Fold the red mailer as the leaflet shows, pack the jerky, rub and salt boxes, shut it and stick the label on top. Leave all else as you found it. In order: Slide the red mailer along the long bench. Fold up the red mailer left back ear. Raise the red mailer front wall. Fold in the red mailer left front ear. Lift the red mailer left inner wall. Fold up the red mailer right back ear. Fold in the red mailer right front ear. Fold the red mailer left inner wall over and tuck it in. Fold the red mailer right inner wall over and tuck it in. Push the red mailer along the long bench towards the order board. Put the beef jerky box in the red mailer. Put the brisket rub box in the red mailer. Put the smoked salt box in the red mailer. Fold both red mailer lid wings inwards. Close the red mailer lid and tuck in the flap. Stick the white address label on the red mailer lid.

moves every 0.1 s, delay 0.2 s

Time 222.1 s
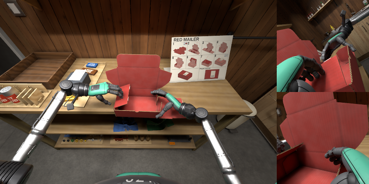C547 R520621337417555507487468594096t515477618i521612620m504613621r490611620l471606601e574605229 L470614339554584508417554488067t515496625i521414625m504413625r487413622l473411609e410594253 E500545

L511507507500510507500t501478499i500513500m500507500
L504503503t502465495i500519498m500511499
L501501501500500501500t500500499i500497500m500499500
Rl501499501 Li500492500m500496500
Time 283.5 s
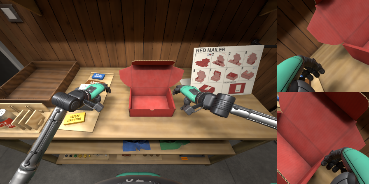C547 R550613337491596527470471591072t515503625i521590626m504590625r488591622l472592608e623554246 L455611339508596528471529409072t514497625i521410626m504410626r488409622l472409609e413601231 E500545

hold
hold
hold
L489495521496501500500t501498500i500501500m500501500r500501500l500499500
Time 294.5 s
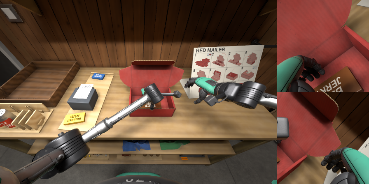C547 R563600337491596527470471591072t515503625i521590626m504590625r488591622l472592608e627539239 L517622345500600504501504400071t515498624i521412625m504412625r488412622l473411609e445592274 E500545

L447484483495500496500e450502492
L435493478495500495500e437503484
L433495477494501495500e440502476
L434496477494501495500e444500469
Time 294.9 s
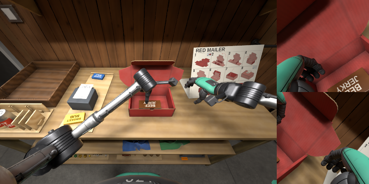C547 R563601337490596527470471591072t515503625i521590626m504590625r488591622l472592608e627539239 L506607341503600501501501400068t515495624i521412625m504412625r488412622l473411609e435591275 E500545

L435496477494500496500
L436500474495499497500
L436505473497498497500
L436508472497498497500e453483441
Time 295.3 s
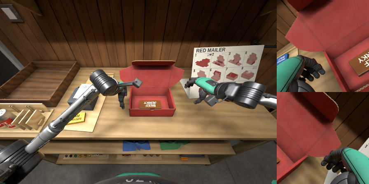C547 R563600337491596527470471591072t515503625i521590626m504590625r488591622l472592608e627539239 L478605331511599493500493400068t515495624i521412625m504412625r488412622l473411609e410591262 E500545

L437508471498497497500e459476438
L440508473499497497500e465470439
L443508477499498498500e481478440
L442511489502496498500e498490446
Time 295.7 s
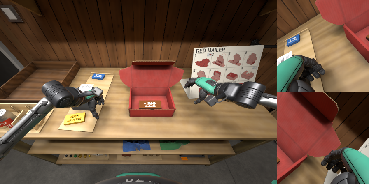C547 R563601337491596527470471591072t515503625i521590626m504590625r488591622l472592608e627539239 L450608318516598490503490401068t515495624i521412625m504412625r488412622l473411609e390583236 E500545

L437514502506493499500e508498455
L434517511509492500500e511503467
L436517515510492500500e511505478
L457512510507494500500e507504489
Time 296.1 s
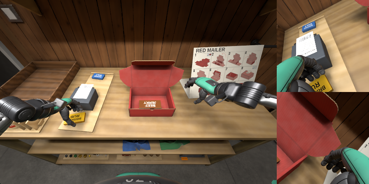C547 R563600337491596527470471591072t515503625i521590626m504590625r488591622l472592608e627539239 L424613313520598496509494401068t515495624i521412625m504412625r488412622l473411609e387577213 E500545

L483504504
L498501501
hold
hold
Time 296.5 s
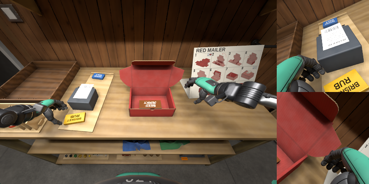C547 R563600337491596527470471591072t515503625i521590626m504590625r488591622l472592608e628539239 L406617318521598507517503402068t515495624i521412625m504412625r488412622l473411609e390578206 E500545

hold
L501506501500498500500
L503512502500497501500
L505519502
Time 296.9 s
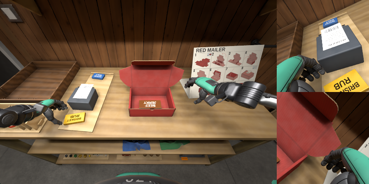C547 R563600337491596527470471591072t515503625i521590626m504590625r488591622l472592608e627539239 L406617318520598507517503402068t515495624i521412625m504412625r488412622l473411609e389578207 E500545

L506524502
L505523502
L503517501
L501509500
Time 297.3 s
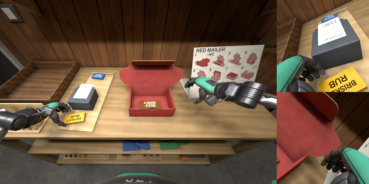C547 R563600337491596527470471591072t515503625i521590626m504590625r488591622l472592608e627539239 L408625319519598507520503402068t515495624i521412625m504412625r488412622l473411609e392581207 E500545

hold
hold
Lt500497500i500503500m500503500r500503500l500503500
Lt500492500i500508500m500508500r500508500l500509500
Lt500488500i500512500m500512500r500512500l500511500
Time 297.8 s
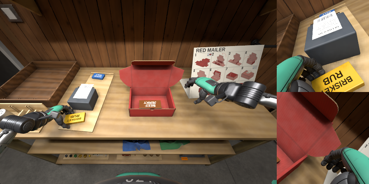C547 R563600337491596527470471591072t515503625i521590626m504590625r488591622l472592608e627539239 L409630319519598507520503402068t515495624i521412625m504412625r488412622l473411609e393582207 E500545

Lt500489500i500511500m500511500r500511500l500505500
Lt500496500i500505500m500505500r500505500l500503500
Li500501500m500500499r499500500l500502500
Lt500490499i500503499m500500499r500501500
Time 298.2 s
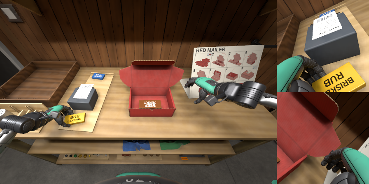C547 R563600337491596527470471591072t515503625i521590626m504590625r488591622l472592608e627539239 L409630319519598507520504402052t515488625i521421626m504421626r488422622l473422609e393582207 E500545

Lt500484498i500505499m500502499
Li500507499
Lt500484498i500509499m500505499l500502500
Lt500485498
hold
L500498500
L500491500
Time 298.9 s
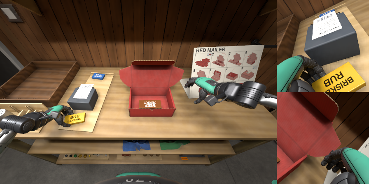C547 R563600337491596527470471591072t515503625i521590626m504590625r488591622l472592608e627539239 L409630319519598507520503402050t516487624i521421625m504421625r488422622l473425609e393582207 E500545

L500484500
L499481499
L501479498500500499500
L515473492500500498500
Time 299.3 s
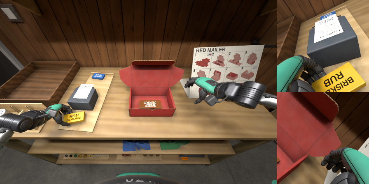C547 R563600337491596527470471591072t515503625i521590626m504590625r488591622l472592608e627539239 L409627319519598508520504402050t516487624i521421625m504421625r488422622l473425609e392582207 E500545

L529466487500500497500
L535463498499501496500
L534466511498502496500
L520479512
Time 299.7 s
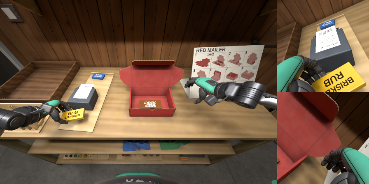C548 R563600337491596527470471591072t515503625i521590626m504590625r488591622l472592608e627539239 L415615316522597508520504402050t516487624i521421625m504421625r488422622l473425609e392581205 E500545

L506493505
L501499501499500499500
L500499499
hold
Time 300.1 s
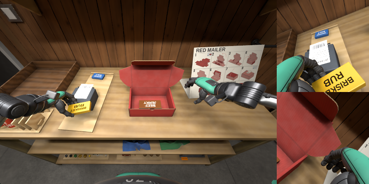C548 R563600337491596527470471591072t515503625i521590626m504590625r488591622l472592608e627539238 L424606319525597506519501402050t516487624i521421625m504421625r488422622l473425609e389580214 E500545

hold
B500500494
B500500484
B499500473
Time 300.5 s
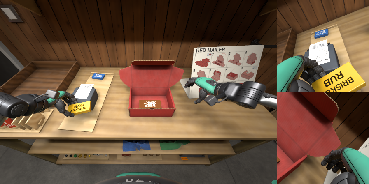C547 R563600337491596527470471591072t515503625i521590626m504590625r488591622l472592608e627539239 L424605319525597505519500402050t516487624i521421625m504421625r488422622l473425609e389580215 E500545

B498499462
B497499452
B497499444
B496499437
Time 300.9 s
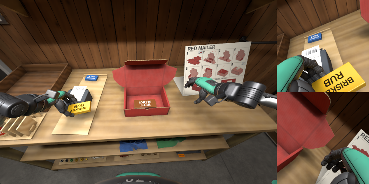C548 R563600337491596527470471591072t515503625i521590626m504590625r488591622l472592608e628539238 L424606319525597505519500402050t516487624i521421625m504421625r488422622l473425609e389580214 E500545

B496499430
B496499425
B496499423
B496499423
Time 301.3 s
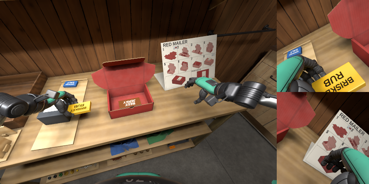C548 R563600337491596527470471591072t515503625i521590626m504590625r488591622l472592608e627539238 L424606319525597505519500402050t516487624i521421625m504421625r488422622l473425609e389580215 E500545

Lt499485498i499509499m500505500r500503499 B496499423
B496499426
B496499430
B497499436
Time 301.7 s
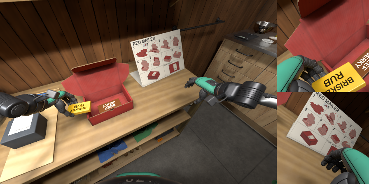C547 R563600337491596527470471591072t515503625i521590626m504590625r488591622l472592608e627539239 L424605319525597505519500402050t516487624i521421625m504421625r488422622l473425609e389580215 E500545

B497499444
B497499453
B498499462
B499499473
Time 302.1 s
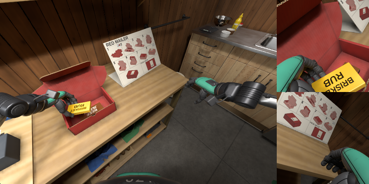C547 R563600337491596527470471591072t515503625i521590626m504590625r488591622l472592608e627539239 L424605319525597505519500402050t515487624i520421625m504422626r487422621l473425609e389580215 E500545

B499500485
hold
hold
hold
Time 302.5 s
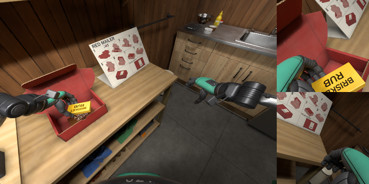C547 R563600337490596527470471591072t515503625i521590626m504590625r488591622l472592608e627539239 L424605319525597505519500402050t515487624i520421625m504422626r487422621l473425609e388580215 E500545

hold
L495503499502489500500
L491507499504477501500
L492508500503473501500
